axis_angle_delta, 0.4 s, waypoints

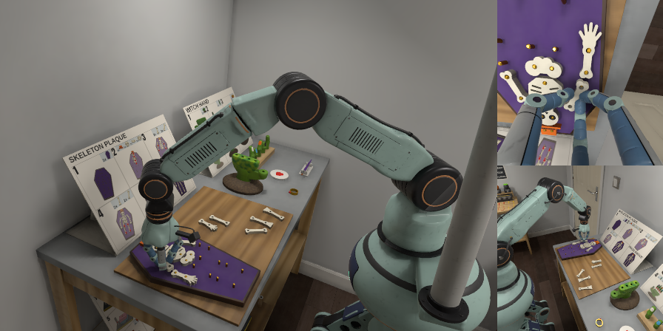R 529 266 51, -1 -4 -100, 42 91 -4, 6, tips 0 -19 147, 7 3 146, -6 3 147. Base. Camera 152 803 695, 28 -84 -47, -92 -37 11

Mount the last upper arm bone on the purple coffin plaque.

position: 0.0 0.0 -0.4; rotation: 0.92 -0.37 0.16 0.4; gripper: 0.0; thumb: 0.0 1.2 -0.5; index: -0.6 -0.8 -0.5; middle: 0.6 -0.9 -0.5
base: 0.0 0.0 0.0
